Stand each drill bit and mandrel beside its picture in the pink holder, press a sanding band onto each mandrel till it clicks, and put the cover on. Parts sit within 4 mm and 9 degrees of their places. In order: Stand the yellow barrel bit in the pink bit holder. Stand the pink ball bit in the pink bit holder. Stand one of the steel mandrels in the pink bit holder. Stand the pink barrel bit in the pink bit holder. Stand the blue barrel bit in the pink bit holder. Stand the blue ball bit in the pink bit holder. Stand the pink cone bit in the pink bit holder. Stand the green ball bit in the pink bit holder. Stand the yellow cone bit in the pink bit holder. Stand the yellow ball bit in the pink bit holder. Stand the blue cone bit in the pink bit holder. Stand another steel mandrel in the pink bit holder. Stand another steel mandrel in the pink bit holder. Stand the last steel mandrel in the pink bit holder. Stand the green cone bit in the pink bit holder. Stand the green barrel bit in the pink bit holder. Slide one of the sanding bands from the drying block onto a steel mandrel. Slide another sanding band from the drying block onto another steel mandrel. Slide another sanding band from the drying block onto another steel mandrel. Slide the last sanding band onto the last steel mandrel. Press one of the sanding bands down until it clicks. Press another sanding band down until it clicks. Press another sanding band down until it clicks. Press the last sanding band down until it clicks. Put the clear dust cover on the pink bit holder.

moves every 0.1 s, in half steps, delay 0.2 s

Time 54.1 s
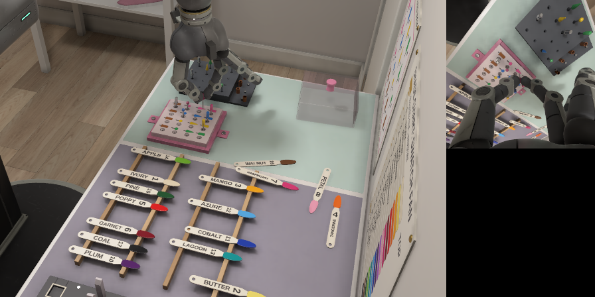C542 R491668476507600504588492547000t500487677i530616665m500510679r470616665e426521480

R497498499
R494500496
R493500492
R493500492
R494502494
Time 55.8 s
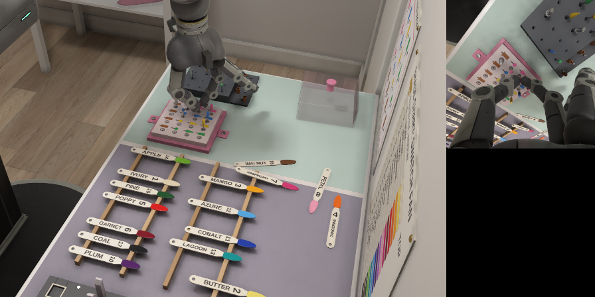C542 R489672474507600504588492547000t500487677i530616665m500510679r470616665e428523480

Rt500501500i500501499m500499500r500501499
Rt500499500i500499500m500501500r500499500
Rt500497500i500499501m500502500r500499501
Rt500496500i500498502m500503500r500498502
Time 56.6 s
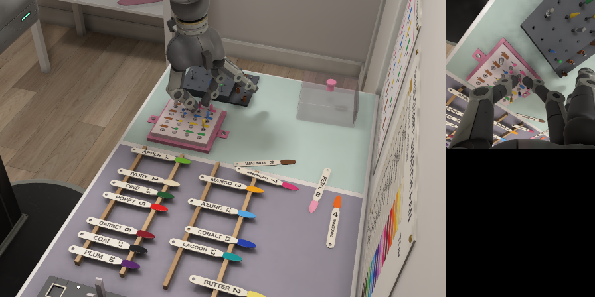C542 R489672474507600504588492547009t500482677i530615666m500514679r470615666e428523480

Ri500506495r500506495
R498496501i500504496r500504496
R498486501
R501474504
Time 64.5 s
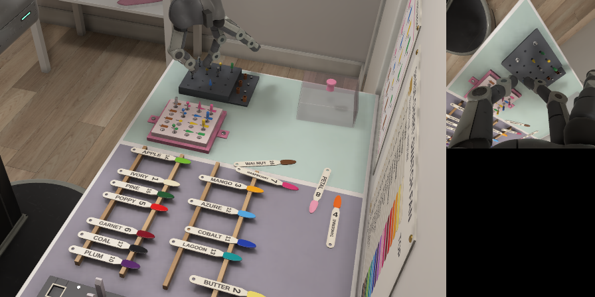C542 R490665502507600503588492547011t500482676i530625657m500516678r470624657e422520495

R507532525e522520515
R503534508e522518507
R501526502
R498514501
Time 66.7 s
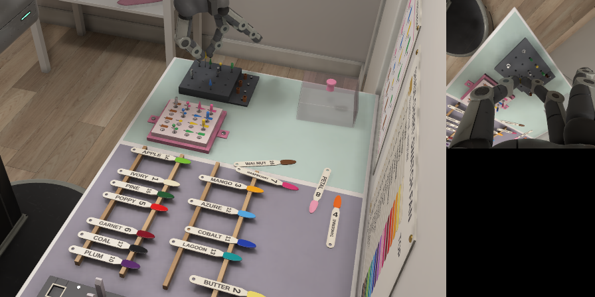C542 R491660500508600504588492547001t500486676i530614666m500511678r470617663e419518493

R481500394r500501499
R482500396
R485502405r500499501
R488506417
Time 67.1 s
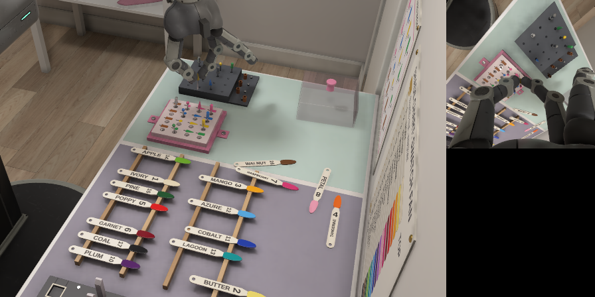C542 R487660479507600504588492547001t500486676i530614666m500511678r470617663e418516484

R491518438
R495532462
R498536482e525516498
R498528494
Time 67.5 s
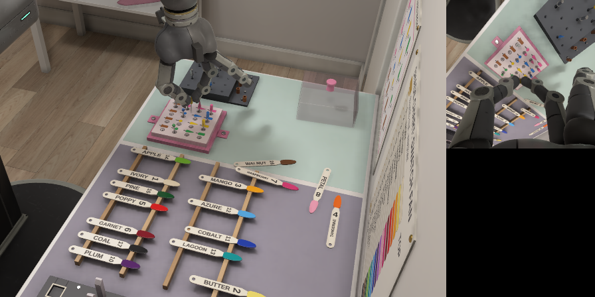C542 R485664462507600504588492547001t500486676i530614666m500511678r470616664e420518474

R498516501
hold
hold
hold
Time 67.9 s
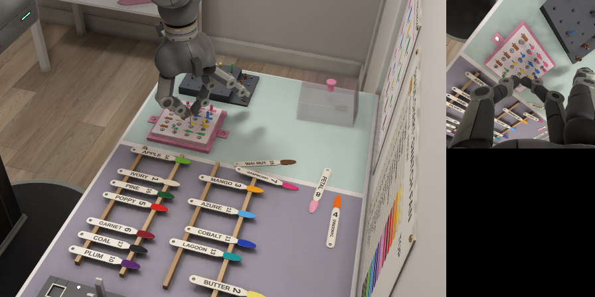C542 R485668461507600504588492547001t500486676i530614666m500511678r470616665e423520475

R500500500
R502504499
R502508499
R500510500
R500510500
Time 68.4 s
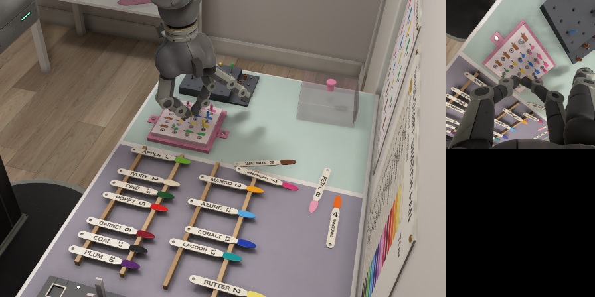C542 R485669461507600504588492547001t500486676i530614666m500511678r470616665e424520475

R500510500
R501512497
R501512497
hold
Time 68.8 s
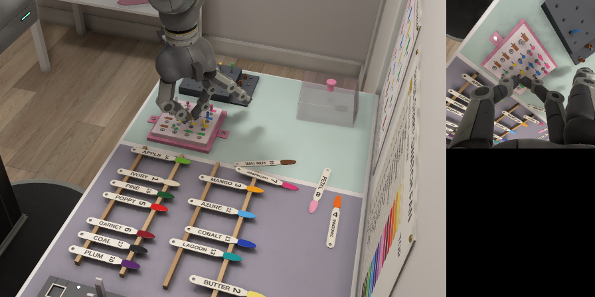C542 R485671461507600504588492547001t500486676i530614666m500511678r470616665e425521474

R500502500
hold
hold
Ri500505496r500500499
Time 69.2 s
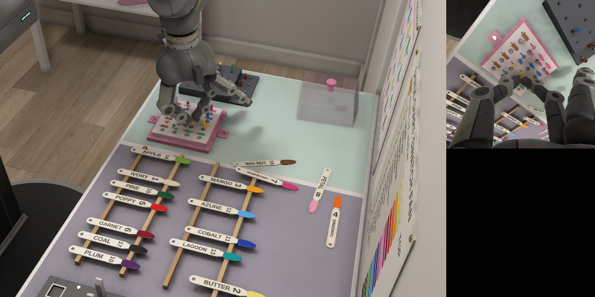C542 R485672461507600504588492547001t500486676i530614666m500511678r470616665e426522474

Rt500501500i500503498m500499500
Rt500499500i500501500m500501500r500501500
Rt500498500m500502500r500501500
Rt500497500i500499501m500503500
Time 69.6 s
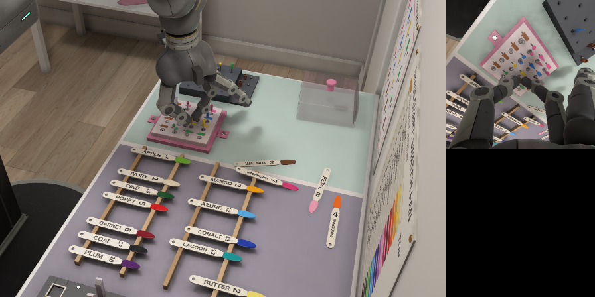C542 R485672461507600504588492547001t500486676i530615665m500511678r470615664e426522474

Rt500496500m500504500
Rt500497500i500504497m500504500r500503498
Ri500507495r500506495
Ri500508493r500506494
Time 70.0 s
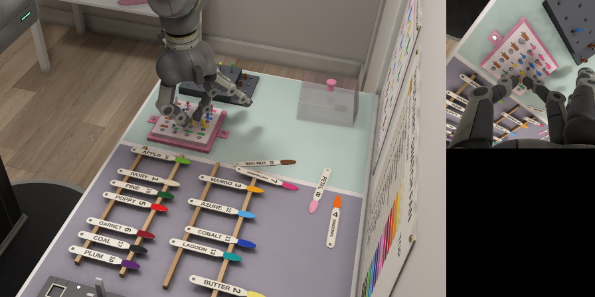C542 R485672461507600504588492547008t500483676i530615666m500514678r470616664e426522474

R500492500i500507494r500505496
R500480500r500505496
R502468512i500505496
R508460529r500504496
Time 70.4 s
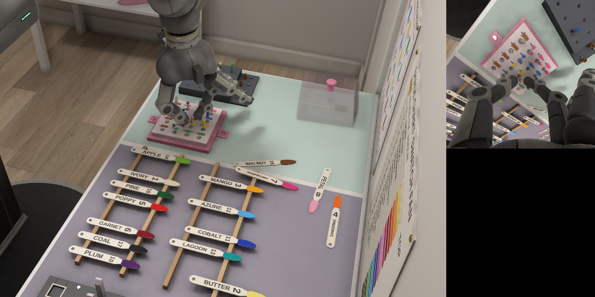C542 R485670461507600504588492547011t500482676i530622660m500516678r470621661e425521474

R515470554
R524486579
R529498594
R530500597i500502498
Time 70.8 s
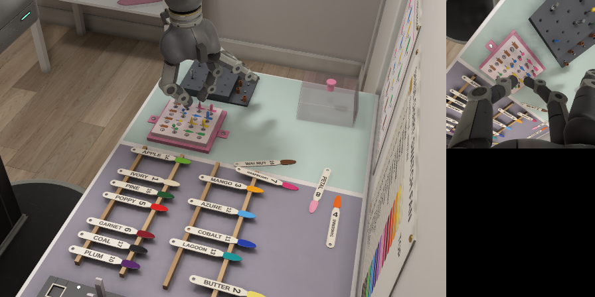C542 R487664470507600504588492547011t500482676i530623658m500516678r470624657e422518478

R528500596
R528500596
R528500592
R528500590
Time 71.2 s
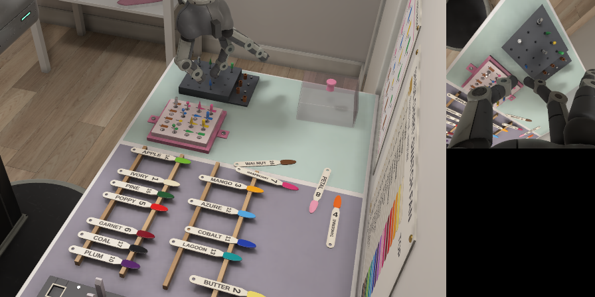C542 R495664494507600504588492547011t500482676i530623659m500516678r470625657e425521491

R524506579
R519516565
R512528545
R505536521e518522521
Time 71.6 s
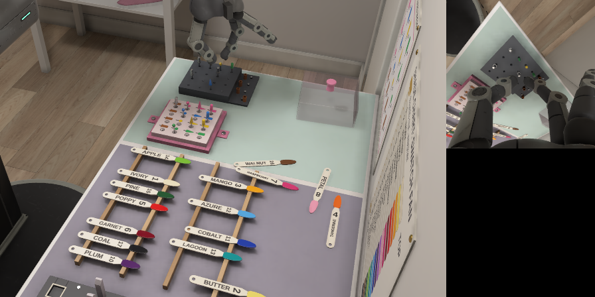C542 R500666511506600503588493547011t500482676i530623659m500516678r470625657e428526500

R501534504
R499526498
R499514498
hold
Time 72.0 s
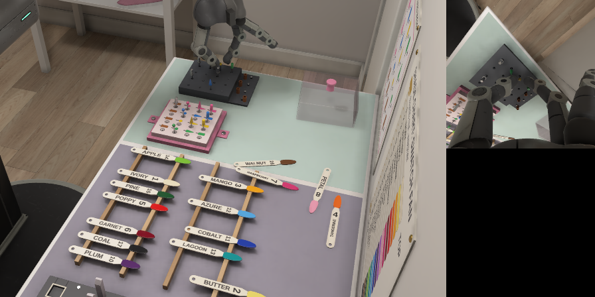C542 R501673514507600504588492547011t500482676i530623659m500516678r470625657e431530503

hold
Ri500502498m500499500
Rt500505500m500495500
hold
Rm500495500
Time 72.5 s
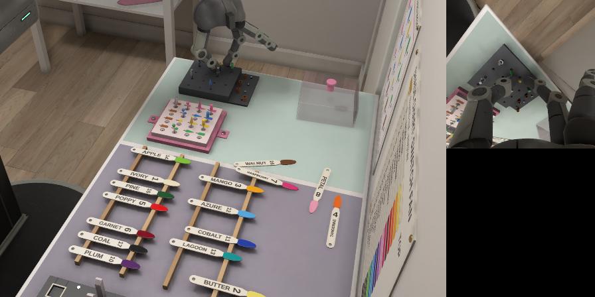C542 R501674514507600504588492547009t500482676i530622659m500515678r470625657e432530502

Rt500499500m500499500
Rt500501499i500501499m500496498r500497502
Ri500499500r500495505
R500492500t500503499i500499501m500496498
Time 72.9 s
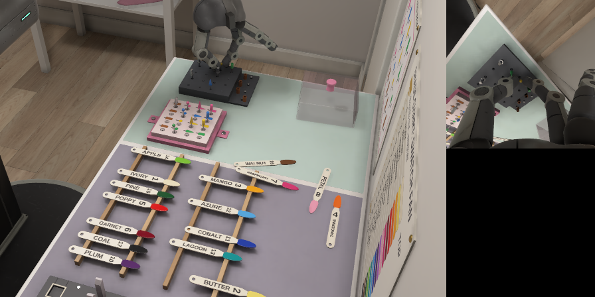C542 R501674514507600504588492547005t500484676i530622660m500513679r470624657e432530502

R500480500m500497499r500495504
R499460496i500502499r500498502
R497442491
R484448467r500498502
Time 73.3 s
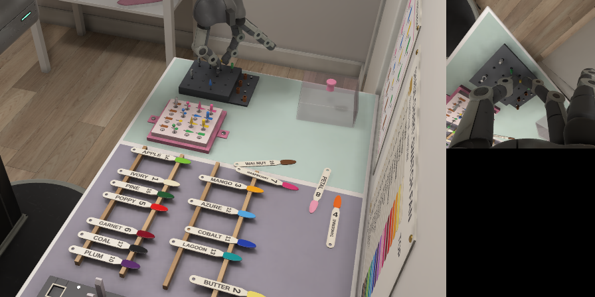C542 R501671514507600504588492547004t500485676i530619662m500512678r470619662e431529502

R470468434i500498501r500499500
R462486412i500497502
R460496404i500496503
R458500405
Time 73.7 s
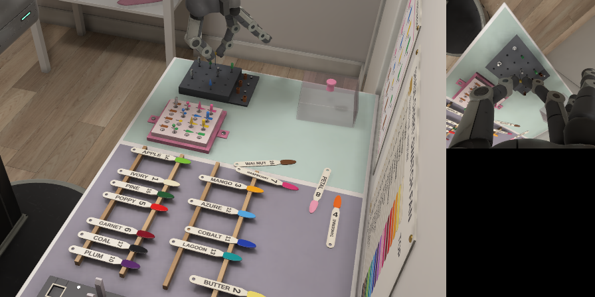C542 R495661501507600504588492547004t500485676i530618663m500512678r470615665e422520494

R458500407
R459500408
R460500410
R465504419
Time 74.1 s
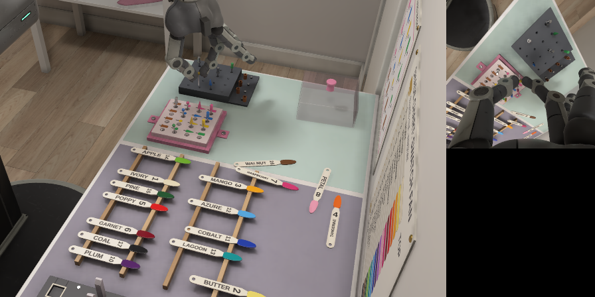C542 R486661480507600504588491547004t500485676i530615665m500512678r470613666e418516484

R469508430
R478520450
R487532471
R493534487
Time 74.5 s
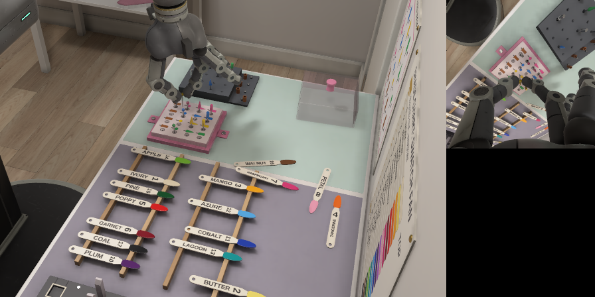C542 R480662466507600504588492547004t500485676i530615665m500512678r470613666e416515477

R499526496
R500514500e513508508
hold
hold
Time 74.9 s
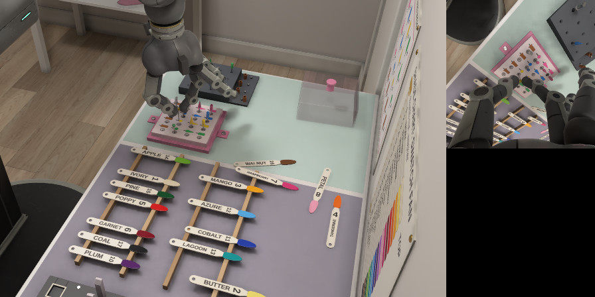C542 R479669464507600504588492547004t500485676i530615665m500512678r470613666e420518475

hold
hold
R499504498
R499506496
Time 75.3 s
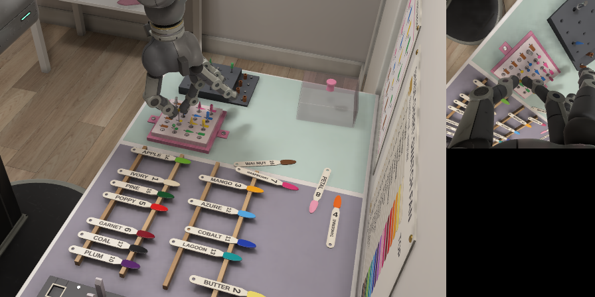C542 R479669464507600504588492547004t500485676i530615665m500512678r470613666e421518476

R499508496
R499510498
R500512500
R502512499
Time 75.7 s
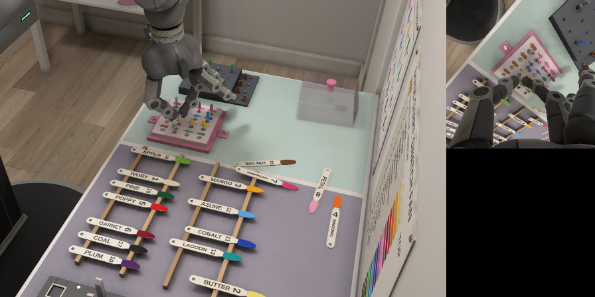C542 R478670463507600504588492547004t500485676i530615665m500512678r470613666e422518475

R502510499
R500510500
hold
hold
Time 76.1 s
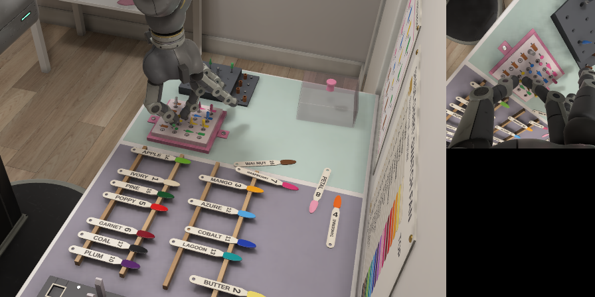C542 R479673463507600504588492547004t500485676i530615665m500512678r470613666e424520474

hold
Rm500498499r500504497
Rt500501500m500499500r500502499
Rt500499500m500501500r500501500
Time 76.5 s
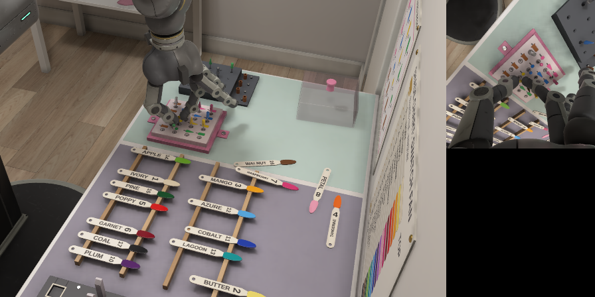C542 R479674463507600504588492547004t500485676i530615665m500512678r470613666e424520474

Rt500497500m500502500
Rt500497500m500503500r500499501
hold
Ri500503497m500502500r500504497
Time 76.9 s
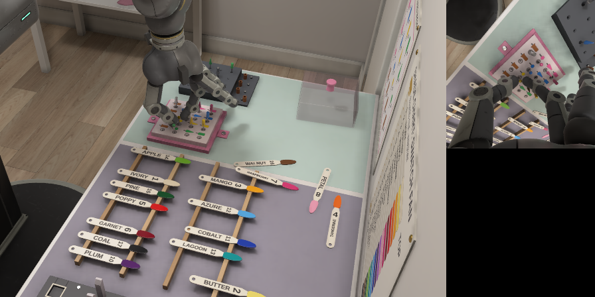C542 R479674463507600504588492547007t500484676i530615665m500514678r470614666e424520474

Ri500506495r500508494
R500496500i500508494r500508494
R500486500i500507495r500506495
R501472504r500505495
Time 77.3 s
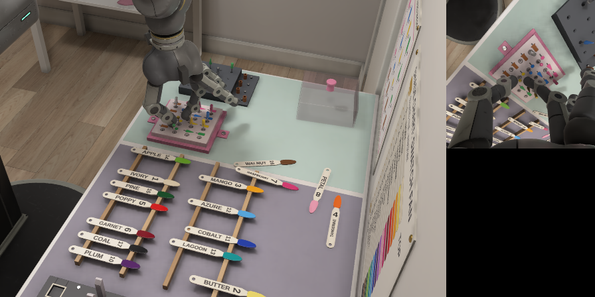C542 R479673463507600504588492547010t500482676i530619662m500516678r470618663e424520474

R508458516i500501499r500504496
R518456534
R533472563r500503497
R542492583i500502498r500503497
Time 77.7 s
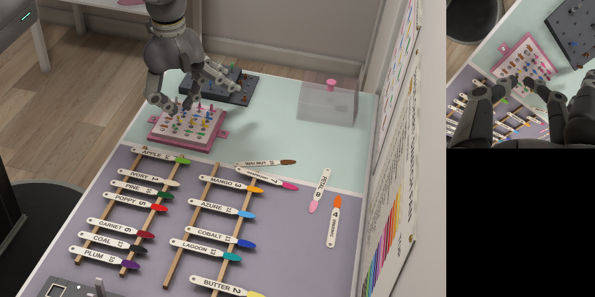C542 R481665467507600504588492547011t500482676i530623658m500516678r470620661e419517478

R547500590
R545502586r500503497
R539506573i500503497r500503497
R530514561r500503497
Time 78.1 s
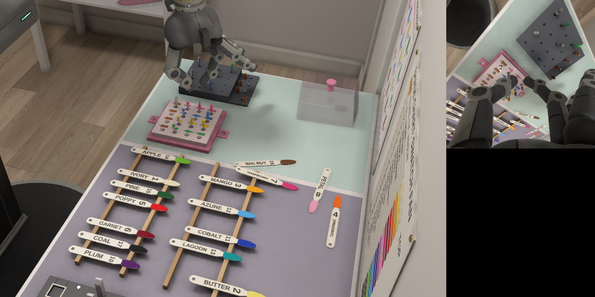C542 R490664485507600504588492547011t500482676i530622659m500516678r470619662e422519487

R520526538r500503497
R509534518
R501530504
R500520500i500504496
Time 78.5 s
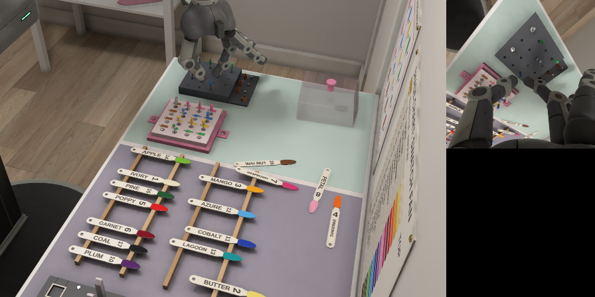C542 R495669494506600503588493547011t500482676i530622659m500516678r470616664e426523492

R500510500
Rr500506495
hold
hold
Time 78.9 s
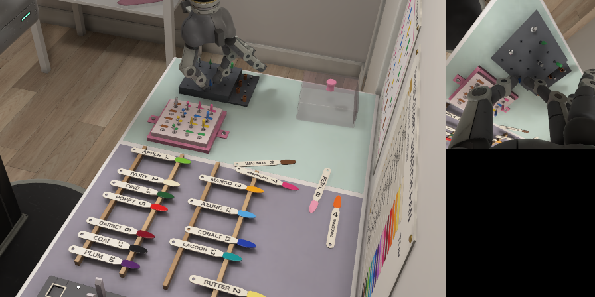C542 R495672495507600504588492547011t500482676i530622659m500516678r470616665e430525492

Rt500505500i500502498m500494500r500508493
hold
Rt500505500r500506495
Rt500505500i500503497m500494500
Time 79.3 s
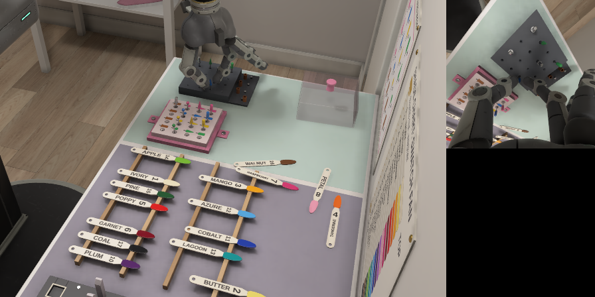C542 R495672495507600504588492547007t500483676i530622660m500514678r470620661e430525492

R499498498t500501500m500498499
R499488498t500501499i500502498m500496498r500499501
R499474498i500501499r500497503
R499454498t500503499i500500499m500495498r500496503
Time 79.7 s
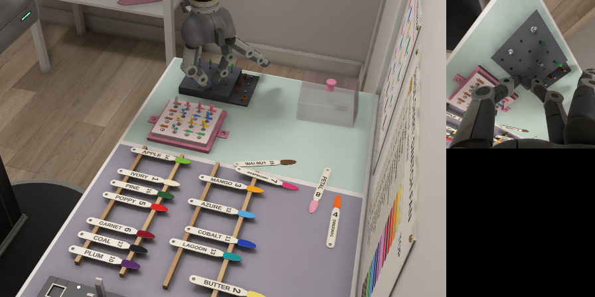C542 R495671494507600504588492547001t500486676i530620661m500511679r470624657e429525492

R495446487r500497503
R486456456i500501499m500496499r500498502
R478472425r500496503
R474488414r500498502e482486468
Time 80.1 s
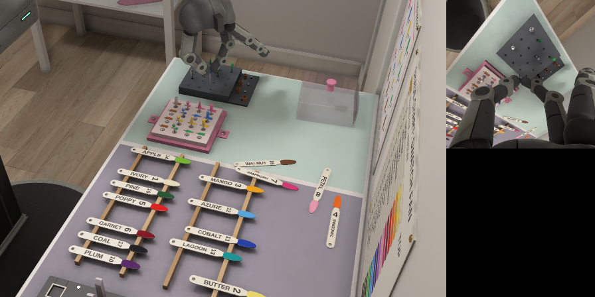C542 R494661490507600504588492547001t500486676i530616664m500510678r470621660e422519489

R474500420
R478508431
R484516442
R489528464
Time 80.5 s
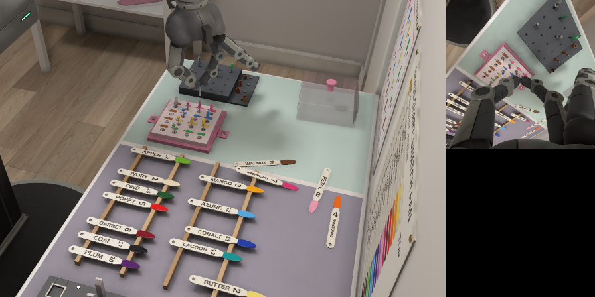C542 R488661473507600504588492547001t500486676i530616665m500510679r470617663e419517482

R495534485498500501500
R499528496
R500518500
R500508500
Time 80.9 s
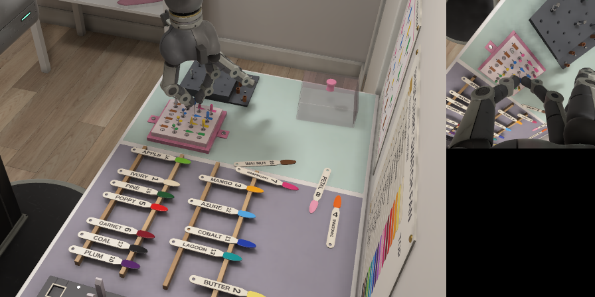C542 R487667468507600504588492547001t500486676i530616665m500510679r470618663e423520479

hold
hold
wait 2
R502504499
R501508497
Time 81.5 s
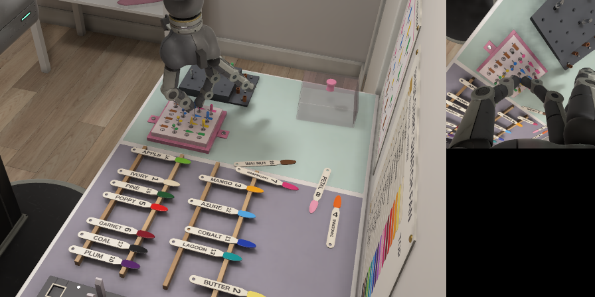C542 R487668468507600503588492547001t500486676i530616665m500510679r470618663e424520479

R501510497
R500510500
R500510500
R499512498
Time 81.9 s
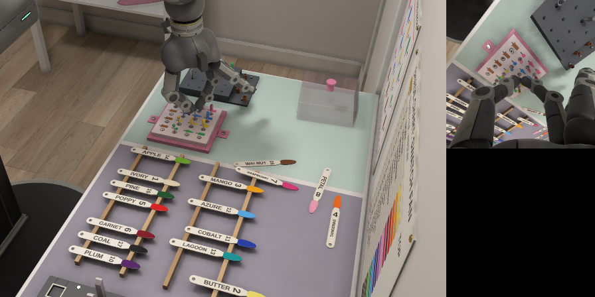C542 R487670468507600503588492547001t500486676i530616665m500510679r470618663e426521479

R499512498
R500508500
hold
hold
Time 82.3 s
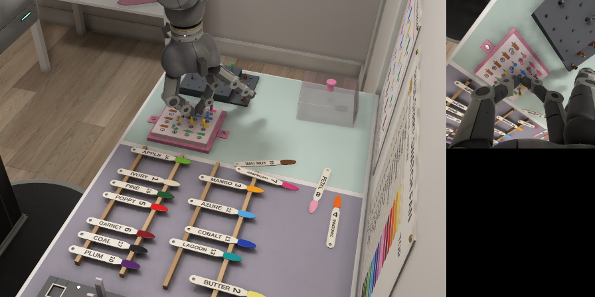C542 R487672467507600503588492547001t500486676i530616665m500510679r470618663e427522478

Ri500505496
Rt500501499i500502499m500498499
Rt500499500i500499500m500501500r500501500
Rt500498500i500498502m500502500
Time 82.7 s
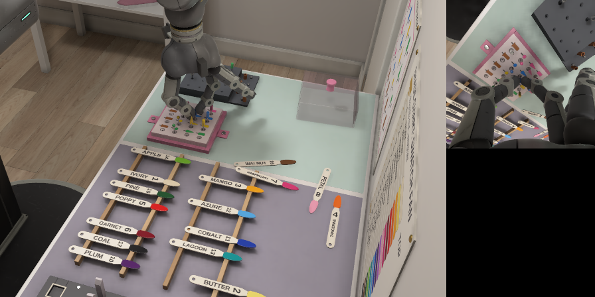C542 R487672468507600503588492547001t500486676i530618663m500510679r470618663e427522478

Rt500497500i500498502m500503500
Rt500496500i500501500m500504500
Rt500496500i500502498m500505500r500502498
Ri500505495r500504497
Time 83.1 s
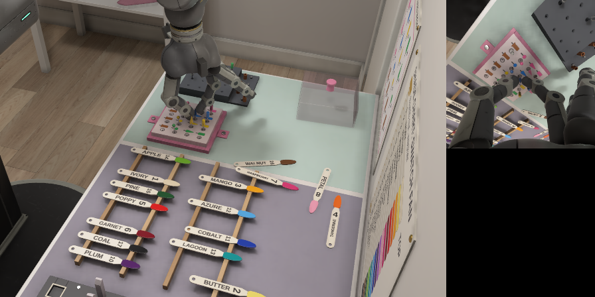C542 R487672468507600503588492547006t500484676i530616664m500513679r470618663e427522478

Rt500499500i500507494m500502500r500505496
Ri500507495r500505496
hold
R500492500i500502498
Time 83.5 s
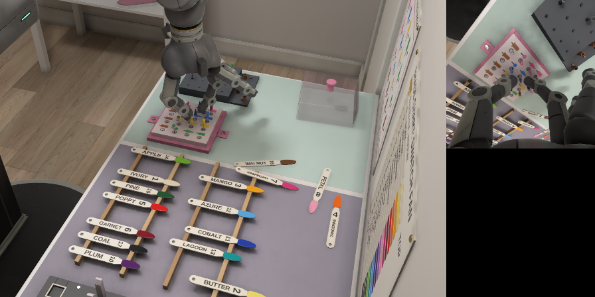C542 R487672468507600503588492547012t500481676i530621660m500517679r470623659e427522478

R500482500m500500499r500501499
R503470509i500502498
R508460523
R515466548i500504496
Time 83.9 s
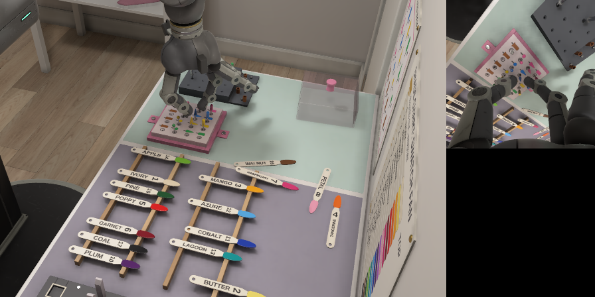C542 R487669468507600504588492547012t500481676i530622660m500516678r470624658e425521479

R522484573
R525498589r500502498
R527500592i500503497
R526498591i500503497
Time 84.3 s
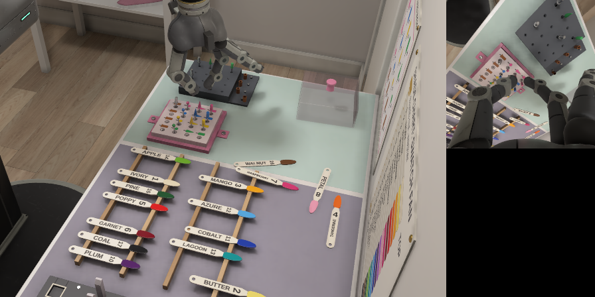C542 R492664483507600503588492547012t500481676i530622660m500516678r470623658e423520486

R526500586502500499500
R522506575
R518514564i500503497e513518538
R513522542
